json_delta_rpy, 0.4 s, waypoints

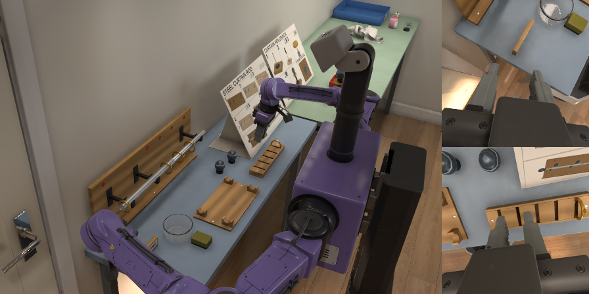R 380 -403 130, 16 0 -99, -8 -100 -2, 24. L 512 318 175, 16 -59 -79, -96 -27 0, 45. Base. Camera -23 1049 1073, 30 -78 -55, -92 -38 4

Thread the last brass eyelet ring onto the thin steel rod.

{"right": {"position": {"x": -37.5, "y": -116.6, "z": -27.1}, "rotation": {"roll": -0.1, "pitch": 9.1, "yaw": -0.4}}, "left": {"position": {"x": 0.2, "y": 0.1, "z": -0.1}}}
